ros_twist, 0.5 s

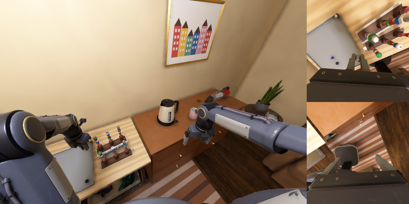R 364 -253 1063, 0 -1 -100, 0 -100 1, 110. L 409 386 982, 0 0 -100, -15 -99 0, 15. Base. Camera 59 -5 1568, 80 -4 -60, -5 -100 0

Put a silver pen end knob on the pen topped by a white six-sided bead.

right_twist: {linear: {x: 0.000, y: 0.000, z: 0.000}, angular: {x: 0.00, y: 0.00, z: 0.00}}
right_gripper: {position: 0.110}
left_twist: {linear: {x: 0.029, y: -0.230, z: 0.045}, angular: {x: 0.00, y: 0.01, z: 0.58}}
left_gripper: {position: 0.000}
cmd_vel: {linear: {x: 0.000, y: 0.000}, angular: {z: 0.000}}
